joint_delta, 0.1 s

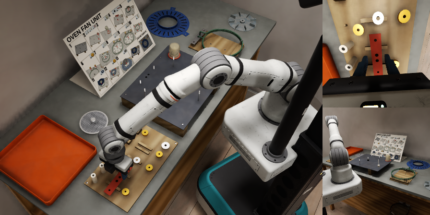R joints -81 55 72 0 54 145, 168 658 52, 0 -1 -100, -90 -44 0, 42. Torso joints 493. Base. Camera -401 826 1170, 52 -32 -79, -52 -85 0

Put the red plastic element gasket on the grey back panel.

R495513487503494508500 B500500500
